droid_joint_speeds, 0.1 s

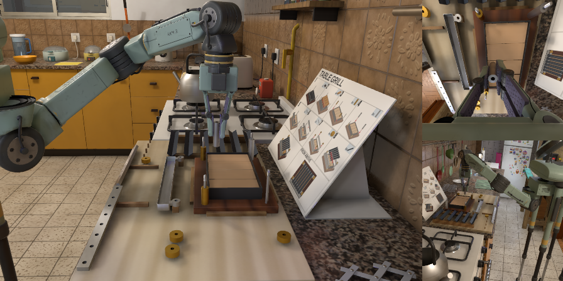R joints -37 118 74 88 -120 -106 46, 697 -113 152, -2 0 -100, 97 -26 -2, 13. Torso joints 579. Base. Camera 481 -860 401, 25 91 -34, 97 -26 1

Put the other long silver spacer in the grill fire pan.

[0.88, 0.08, 0.38, -0.87, 0.10, -0.07, -0.24, 0.94, 0.002, 0.000, 0.000, 0.00]
